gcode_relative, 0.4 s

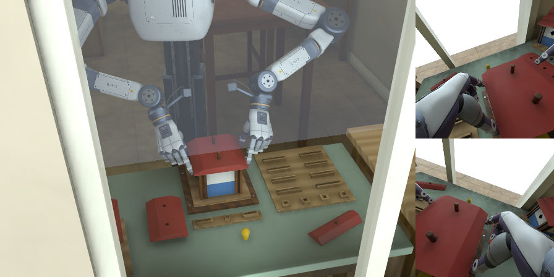R 513 77 125, -9 35 -93, 98 21 -2, 67, tips 15 -9 124, 20 103 125, 6 43 74, -10 40 66, -21 39 59. L 468 254 125, 9 -36 -93, -96 -28 2, 64, tips 13 8 124, 20 -100 126, 6 -43 74, -10 -40 66, -22 -39 60. Base. Camera 1729 257 1066, -81 -8 -57, -6 100 -4

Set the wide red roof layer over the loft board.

T1 G91 G1 X-0.3 Y0.7 Z-1.4 A0.0 B0.0 C0.0 S68.4
T2 G91 G1 X0.0 Y-0.2 Z-1.4 A0.0 B0.0 C0.0 S63.4
